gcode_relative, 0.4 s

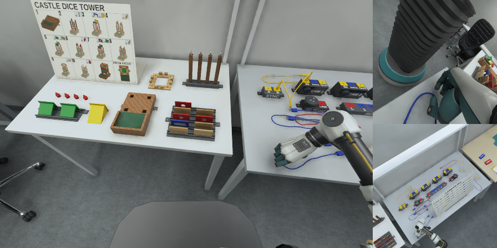R 333 -379 790, 3 1 -100, -35 94 0, 8, tips 17 31 106, 18 64 108, 6 43 74, -10 40 66, -22 39 60. Base. Head -1 51. Camera 97 -6 1395, 57 0 -82, -1 -100 0

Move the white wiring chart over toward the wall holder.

G91 G1 X-0.5 Y0.1 Z26.6 A0.0 B0.0 C0.0 S8.5
